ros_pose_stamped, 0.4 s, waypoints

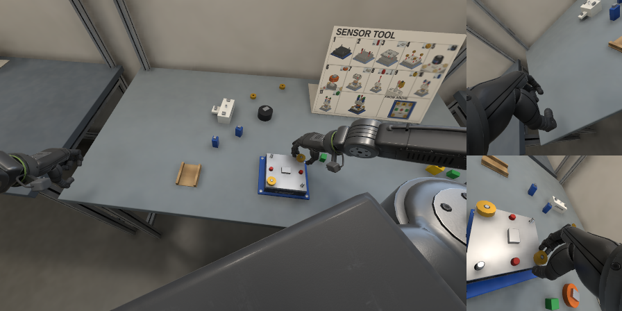R 333 -355 63, -1 0 -100, 94 33 -1, 32, tips 13 17 105, 20 62 106, 4 61 105, -8 35 48, -18 34 44. L 491 256 132, 0 0 -100, -92 40 0, 20, tips 14 -17 90, 14 -62 92, 5 -36 62, -8 -34 55, -18 -32 50. Base. Head -23 57. Camera 116 -27 584, 50 -21 -84, -39 -92 0
right_pose: {position: {x: 0.3334, y: -0.3550, z: 0.0634}, orientation: {x: -0.578, y: -0.816, z: 0.004, w: 0.002}}
right_gripper: {position: 0.0318}
right_thumb: {thumb_x: 0.0129, thumb_y: 0.0169, thumb_z: 0.1046}
right_index: {index_x: 0.0204, index_y: 0.0617, index_z: 0.1058}
right_middle: {middle_x: 0.0044, middle_y: 0.0609, middle_z: 0.1053}
right_ring: {ring_x: -0.0084, ring_y: 0.0346, ring_z: 0.0484}
right_little: {little_x: -0.0181, little_y: 0.0342, little_z: 0.0438}
left_pose: {position: {x: 0.4912, y: 0.2562, z: 0.1318}, orientation: {x: -0.548, y: 0.837, z: 0.000, w: 0.000}}
left_gripper: {position: 0.0196}
left_thumb: {thumb_x: 0.0137, thumb_y: -0.0169, thumb_z: 0.0901}
left_index: {index_x: 0.0139, index_y: -0.0620, index_z: 0.0916}
left_middle: {middle_x: 0.0053, middle_y: -0.0363, middle_z: 0.0620}
left_ring: {ring_x: -0.0085, ring_y: -0.0340, ring_z: 0.0552}
left_little: {little_x: -0.0180, little_y: -0.0324, little_z: 0.0496}
base: {forward: 0.0000, left: 0.0000, turn_left: 0.000}
head: {pan: -0.399, tilt: 0.998}

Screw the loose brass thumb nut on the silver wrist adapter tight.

right_pose: {position: {x: 0.3351, y: -0.3560, z: 0.0636}, orientation: {x: -0.291, y: -0.957, z: 0.001, w: -0.002}}
right_gripper: {position: 0.0340}
right_thumb: {thumb_x: 0.0123, thumb_y: 0.0163, thumb_z: 0.1045}
right_index: {index_x: 0.0200, index_y: 0.0627, index_z: 0.1058}
right_middle: {middle_x: 0.0053, middle_y: 0.0622, middle_z: 0.1053}
right_ring: {ring_x: -0.0084, ring_y: 0.0340, ring_z: 0.0537}
right_little: {little_x: -0.0178, little_y: 0.0342, little_z: 0.0482}
left_pose: {position: {x: 0.4913, y: 0.2562, z: 0.1318}, orientation: {x: -0.547, y: 0.837, z: 0.000, w: 0.001}}
left_gripper: {position: 0.0203}
left_thumb: {thumb_x: 0.0136, thumb_y: -0.0161, thumb_z: 0.0906}
left_index: {index_x: 0.0146, index_y: -0.0618, index_z: 0.0913}
left_middle: {middle_x: 0.0053, middle_y: -0.0363, middle_z: 0.0622}
left_ring: {ring_x: -0.0086, ring_y: -0.0340, ring_z: 0.0550}
left_little: {little_x: -0.0175, little_y: -0.0324, little_z: 0.0490}
base: {forward: 0.0000, left: 0.0001, turn_left: 0.000}
